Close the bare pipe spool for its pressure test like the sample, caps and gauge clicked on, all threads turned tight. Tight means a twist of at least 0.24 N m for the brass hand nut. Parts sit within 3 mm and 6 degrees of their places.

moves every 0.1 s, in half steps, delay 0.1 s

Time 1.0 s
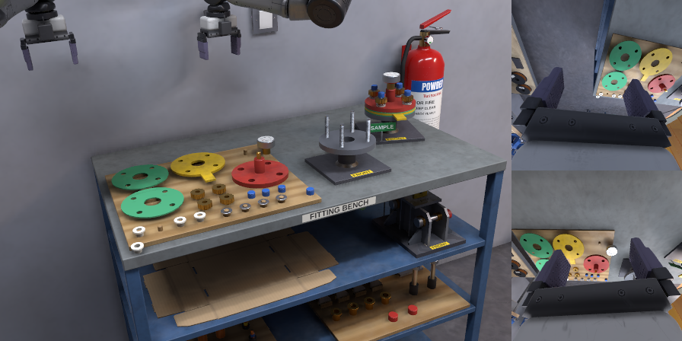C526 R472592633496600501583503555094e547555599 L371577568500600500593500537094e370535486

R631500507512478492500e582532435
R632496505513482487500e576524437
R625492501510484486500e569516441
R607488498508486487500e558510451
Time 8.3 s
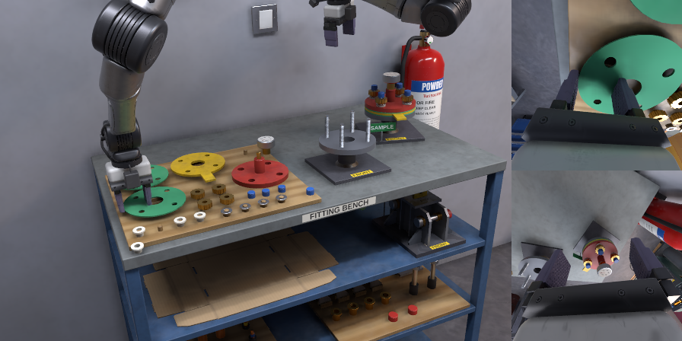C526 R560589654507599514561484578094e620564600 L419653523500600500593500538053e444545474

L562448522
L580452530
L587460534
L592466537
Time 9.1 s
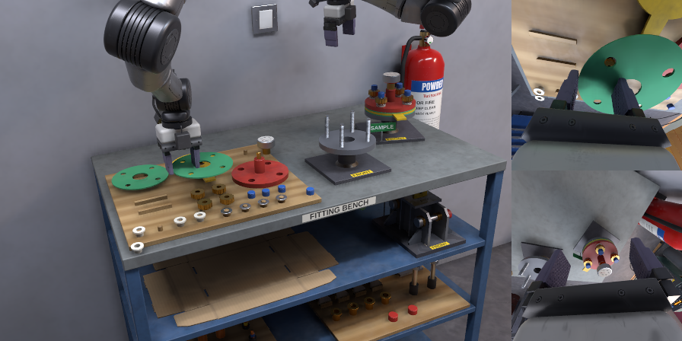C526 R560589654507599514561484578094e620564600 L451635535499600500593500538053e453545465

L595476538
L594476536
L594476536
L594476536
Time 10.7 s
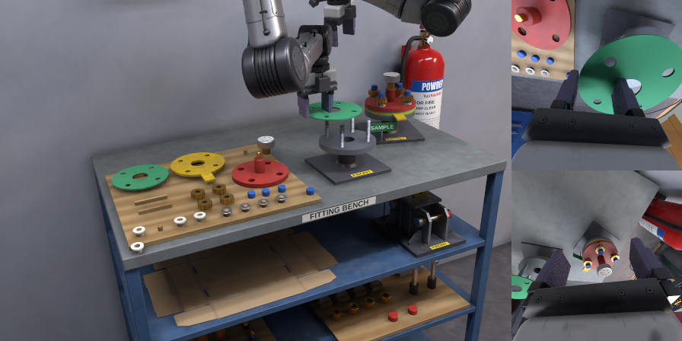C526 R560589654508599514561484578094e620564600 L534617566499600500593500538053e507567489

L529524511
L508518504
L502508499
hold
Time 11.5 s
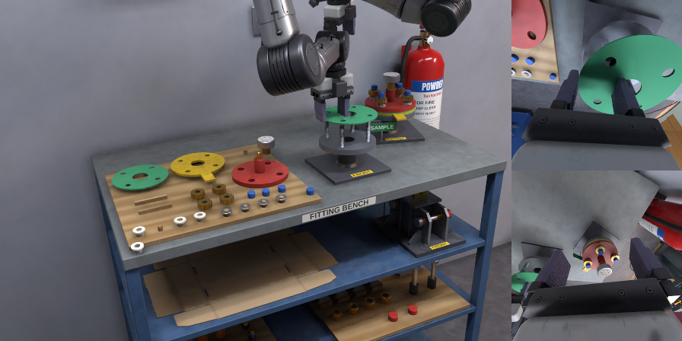C526 R560589654507599514561484578094e620564600 L542621569500600500593500538053e512567493

L498504501500502500500
L498508501
L499510503
L501514502
L500522500
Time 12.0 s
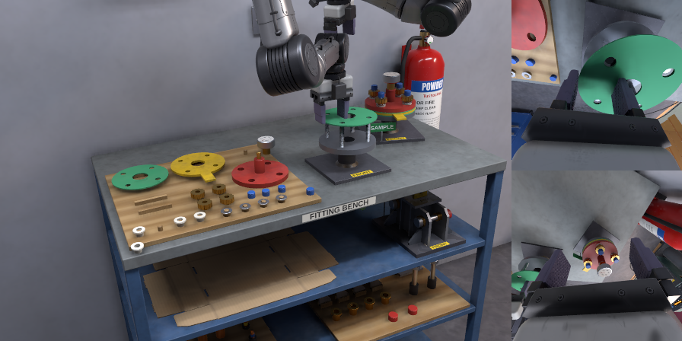C526 R560589654507599514561484578094e620564600 L542623569500600500593500537053e512567494

L500532500
L500542500
L500546500
L500542500
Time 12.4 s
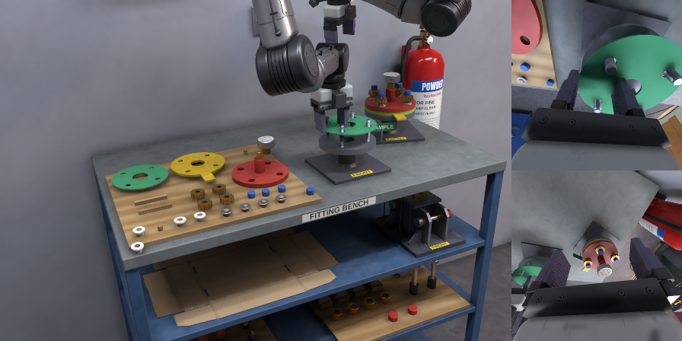C526 R560589654507599514561484578094e620564600 L542630569500600500593500537053e511568495

L500534500
L500522500
L500512500
L500506500
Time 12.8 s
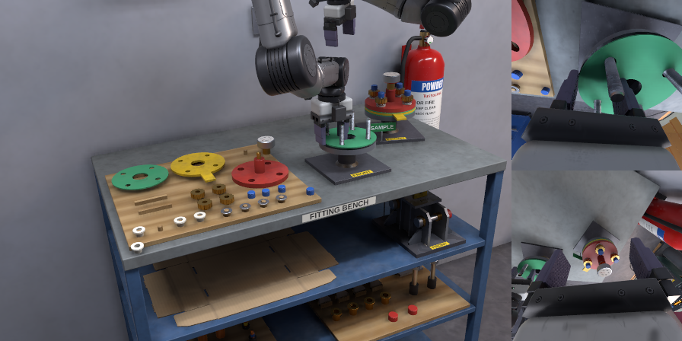C526 R560589654507599514561484578094e620564600 L542638569500600500593500537053e511568497

hold
hold
L500500500500500500521
hold
hold
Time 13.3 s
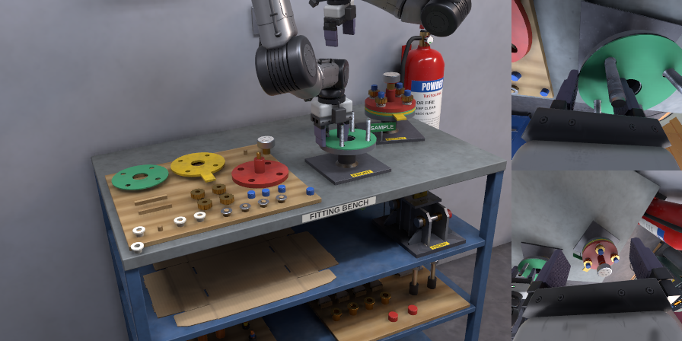C526 R560589654507599514561484578094e620564600 L542639569500600500593500537053e511568497

hold
hold
hold
L500498500
L500484500
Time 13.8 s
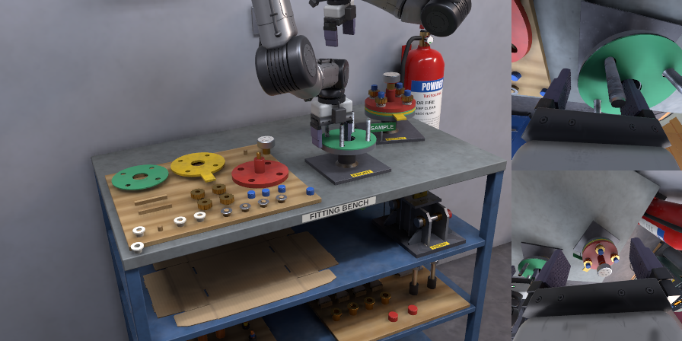C526 R560589654507599514561484578094e620564600 L542639569500600500593500537074e511568497

L498466501e493500492
L492440501
L482420502497500499500
L464414506
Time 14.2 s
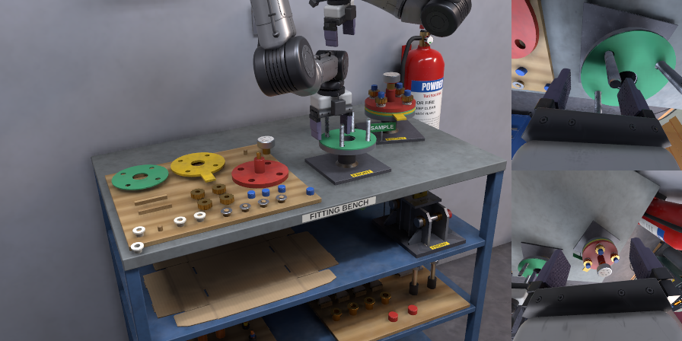C526 R560589654507599514561484578094e620564600 L541631569500600500593500537074e510568495

L441424511496500499500
L416450513496500499500
L404478517496500499500
L398504517496500499500
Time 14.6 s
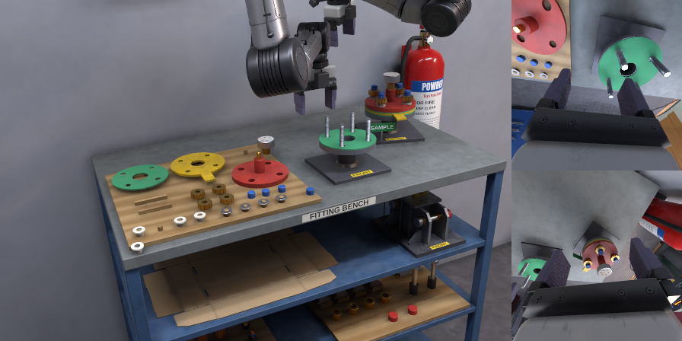C526 R560589654507599514561484578094e620564600 L529615571501600498593500537074e505569494

L398520517497500499500
L402532516496500499500
L404538515495500497500
L406542514495500497500
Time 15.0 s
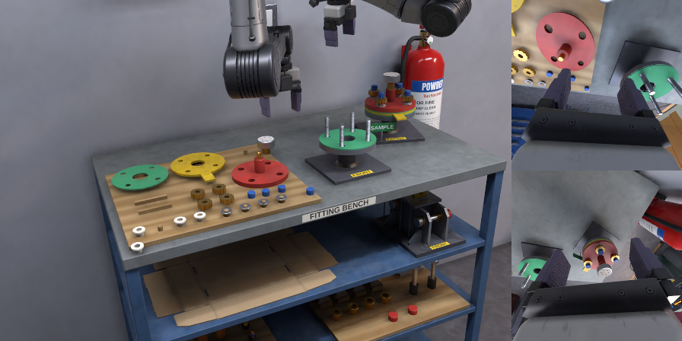C526 R560589654507599514561484578094e620564600 L508619575502600495593500537074e493570497

L406544514
L406544514497500499500
L410546515496500499500
L410550515
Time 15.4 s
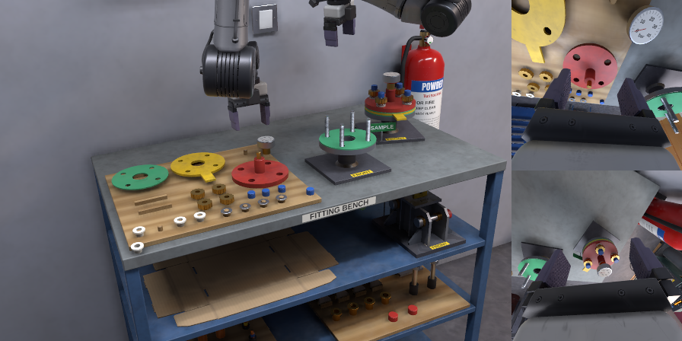C526 R560589654507599514561484578094e620564600 L487628578504600492593500536074e482570501

L412552514497500499500
L418556513497500499500
L428556511
L454548507
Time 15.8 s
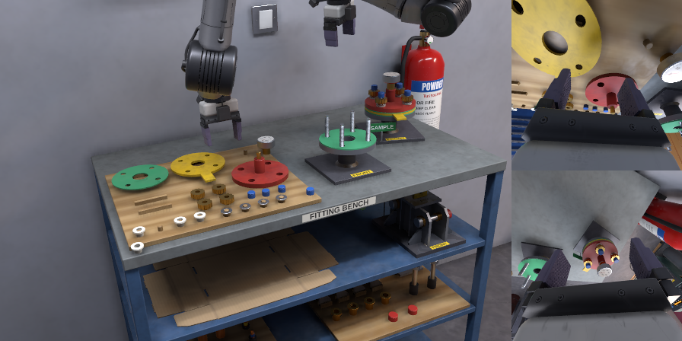C526 R560589654507599514561484578094e620564600 L468640581505599489593500536074e473569509

L476534504
L494520502
L498510501
hold
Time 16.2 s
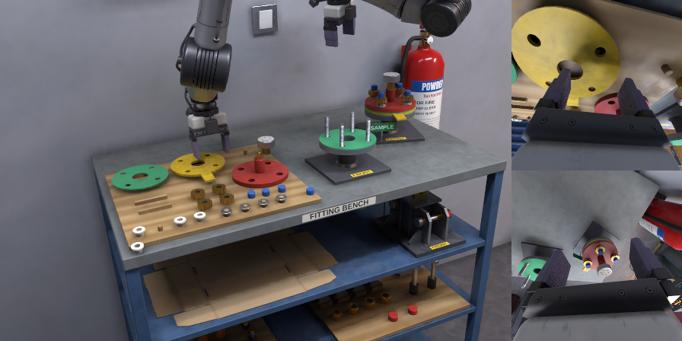C526 R560589654507599514561484578094e620564600 L461648582505599489593500537074e471569513

hold
hold
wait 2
L502508499498498501500
L502516499
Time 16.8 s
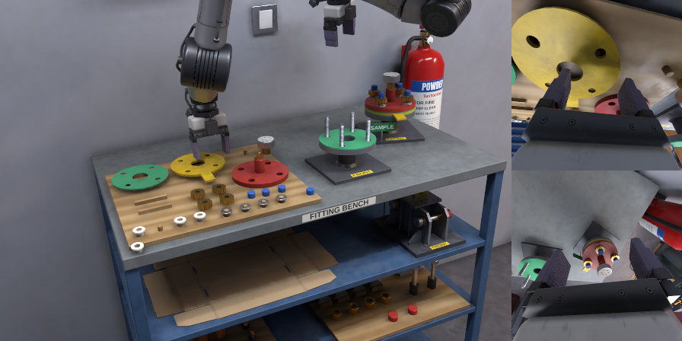C526 R560589654507599514561484578094e620564600 L461648582504599489593500536074e471569513

L500518500
L500516500
L499510503
L498504507502500499500
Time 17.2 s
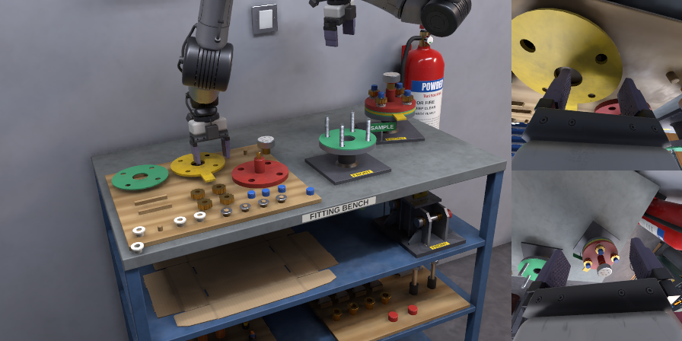C526 R560589654507599514561484578094e620564600 L461652582504599488593501537074e472569515

L498502507507500502500
L499504503515500506500
L500506500516500505500
L502506499512500504500
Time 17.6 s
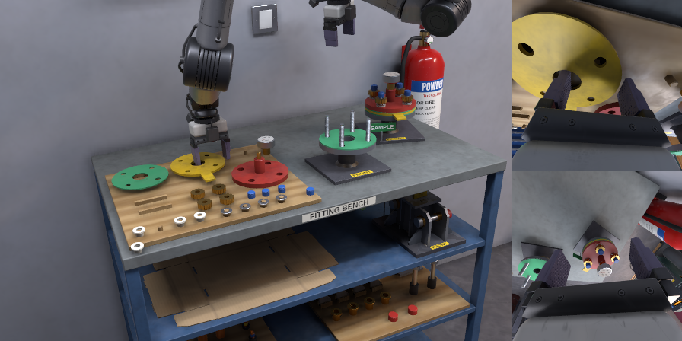C526 R560589654507599514561484578094e620564600 L461653583502600494593500537074e472570514

L500502500508500504500
hold
hold
L500500500500500500466
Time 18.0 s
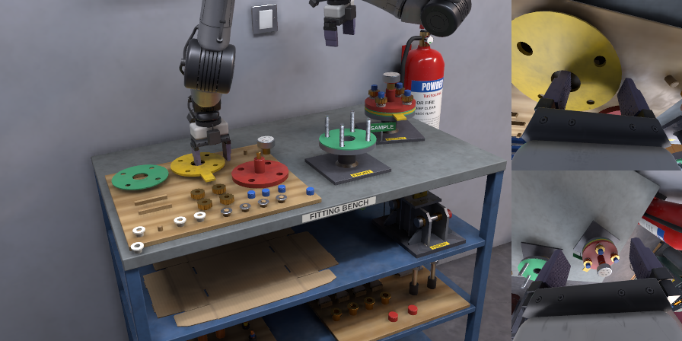C526 R560589654507599514561484578094e620564600 L461654583500600500593500537074e473570511

hold
hold
hold
hold
hold
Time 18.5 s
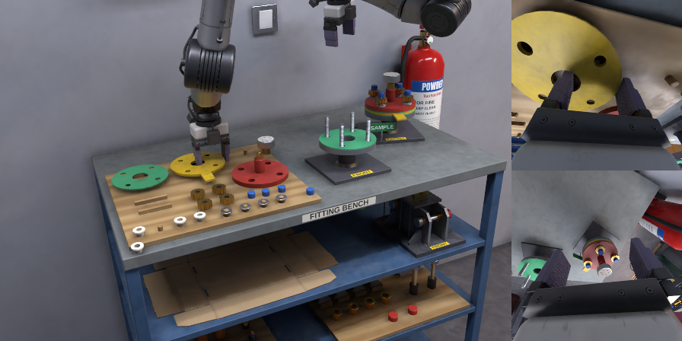C526 R560589654507599514561484578094e620564600 L461654583500600500593500537063e473570511

hold
hold
hold
hold
L497486499
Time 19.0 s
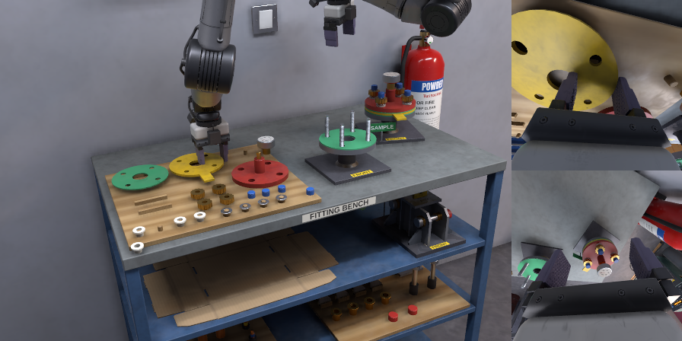C526 R560589654507599514561484578094e620564600 L461654583500600500593500537055e473570511

L504468499
L525444500
L551432500
L573430499e522500472
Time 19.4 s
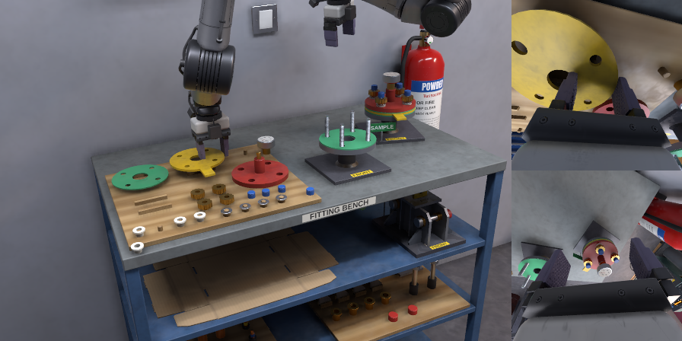C526 R560589654507599514561484578094e620564600 L462650582501600500593499538055e473569508

L583438498
L588448498
L594456496
L596460498
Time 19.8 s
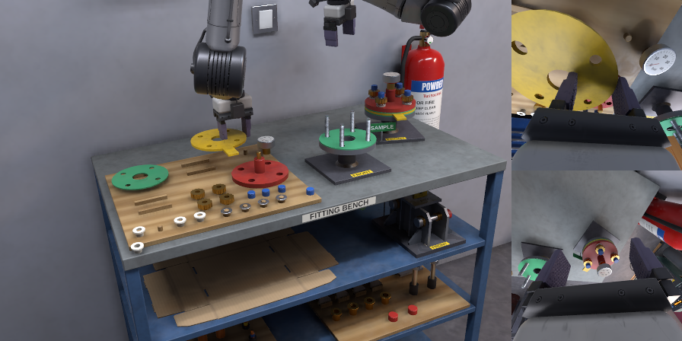C526 R560589654507599514561484578094e620564600 L481635582500600500593499538055e480570502

L596462498
L596464498
L596466498
L598466497
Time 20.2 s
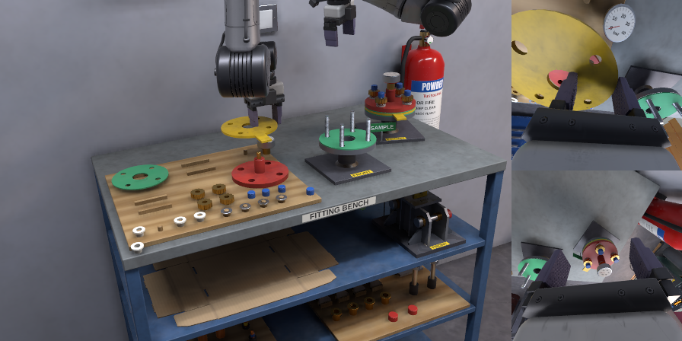C526 R560589654507599514561484578094e620564600 L502627581501600500593499538055e492570500

L598466497
L600466496
L600468496
L597472495
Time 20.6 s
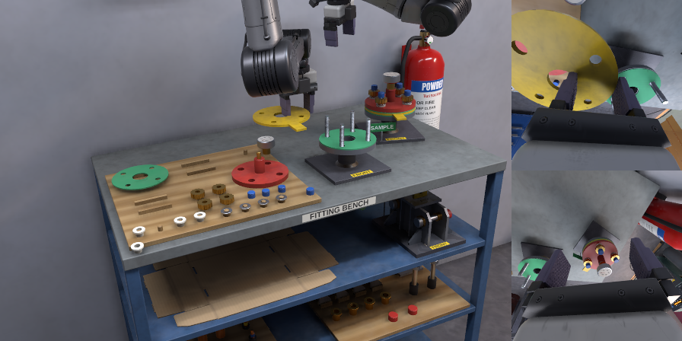C526 R560589654508599514561484578094e620564600 L521621580501600500593499538055e505570500

L599474494
L600476496
L602484498e550490517
L596500498e521500531
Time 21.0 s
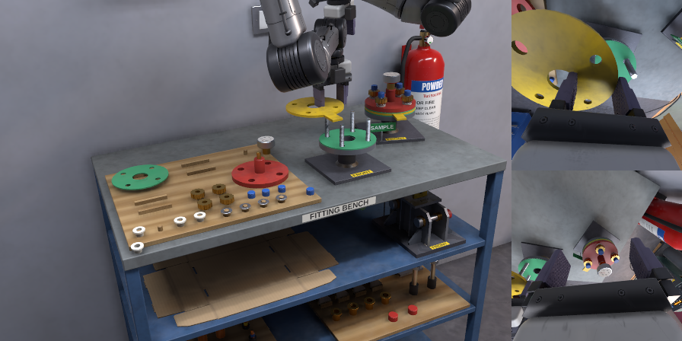C526 R560589654507599514561484578094e620564600 L546615579501600500593499537055e518567502

L583514498e497506541
L550524498e492506532
L520528497
L504518499
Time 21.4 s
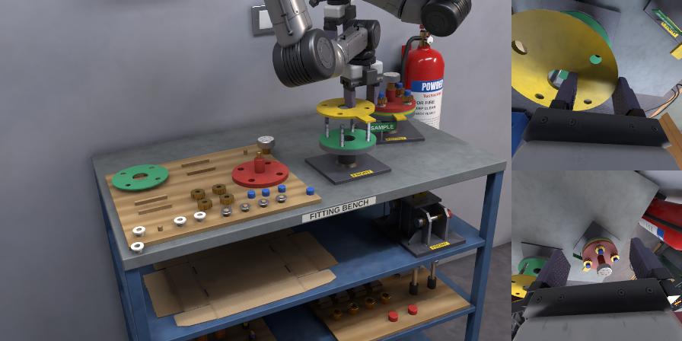C526 R560589654508599514561484578094e620564600 L563618578501600501593499538055e520568508

L500506500
hold
L498498501497500503500
hold
